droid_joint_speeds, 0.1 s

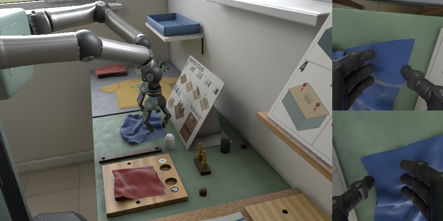R joints 90 -19 -127 43 -63 26 -33, 598 92 44, 0 1 -100, -98 -21 0, 38, tips 0 -29 145, 23 27 146, 0 27 147, -23 27 146. L joints 98 38 -124 88 -60 7 -28, 566 276 44, 0 -1 -100, 98 21 0, 38, tips 0 29 145, 23 -27 146, 0 -27 146, -23 -27 146. Torso joints 732. Base. Camera 635 -1060 662, 0 90 -43, 100 -3 -6

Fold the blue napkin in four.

[-0.05, -0.03, -0.05, -0.08, 0.03, 0.02, -0.02, 0.70, 0.000, 0.000, 0.000, 0.000, 0.000, 0.000, 0.000, 0.000, 0.000, 0.000, 0.000, 0.000, -0.04, -0.01, 0.00, -0.03, 0.03, -0.02, -0.01, 0.70, 0.000, 0.000, 0.000, 0.000, 0.000, 0.000, 0.000, 0.000, 0.000, 0.000, 0.000, 0.000, -0.001, 0.000, 0.000, 0.00]
